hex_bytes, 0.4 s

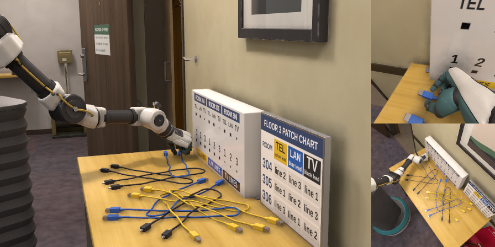R -30 482 1904, -6 84 54, 99 -1 12, 13, tips 16 27 124, 15 66 125, 6 43 74, -10 40 66, -21 39 59. Base. Camera 496, 0 19 98, 100 2 0

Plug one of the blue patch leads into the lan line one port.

800800800800800800FFF81F8D679F82272979D8018007DD8017FF7E380B8007D9800800800
